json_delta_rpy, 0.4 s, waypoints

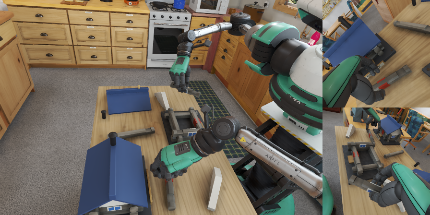R 352 -334 837, -18 26 -95, 83 56 0, 14, tips 15 32 124, 23 61 125, 6 61 125, -10 41 57, -22 41 51. L 589 -1 795, 0 0 -100, -93 37 0, 43, tips 15 -18 124, 24 -76 126, 6 -76 126, -10 -40 66, -22 -39 60. Base. Camera 798 275 1280, -39 -70 -60, -90 42 10

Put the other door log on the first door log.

{"right": {"position": {"x": 26.9, "y": 41.0, "z": 15.9}, "rotation": {"roll": 0.2, "pitch": -0.2, "yaw": 17.0}, "grip": 0.00, "thumb": {"thumb_x": 1.8, "thumb_y": 14.3, "thumb_z": -4.2}, "index": {"index_x": -1.2, "index_y": -8.2, "index_z": -2.1}, "middle": {"middle_x": 0.2, "middle_y": -7.1, "middle_z": -2.6}, "ring": {"ring_x": 0.0, "ring_y": 2.0, "ring_z": -1.0}, "little": {"little_x": 0.3, "little_y": 0.2, "little_z": -0.4}}, "left": {"position": {"x": 0.1, "y": 0.1, "z": -0.1}, "thumb": {"thumb_x": 0.1, "thumb_y": 0.3, "thumb_z": 0.0}, "index": {"index_x": 0.0, "index_y": -0.2, "index_z": -0.6}, "middle": {"middle_x": -0.8, "middle_y": 0.4, "middle_z": -0.4}, "little": {"little_x": 0.2, "little_y": 0.0, "little_z": 0.1}}}
